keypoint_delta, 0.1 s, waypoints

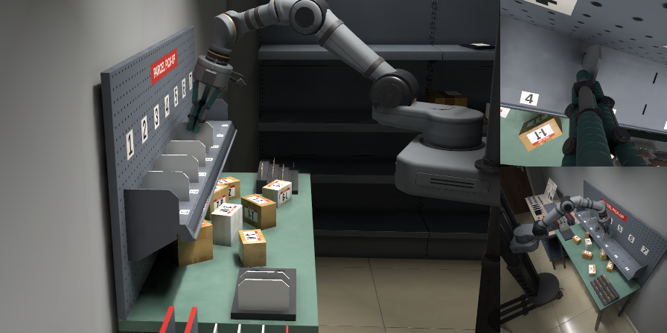R -163 431 1835, -34 94 2, -78 -30 55, 7. Camera 706, 0 29 96, 100 1 0

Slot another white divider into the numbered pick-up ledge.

R498502499495499505506503498
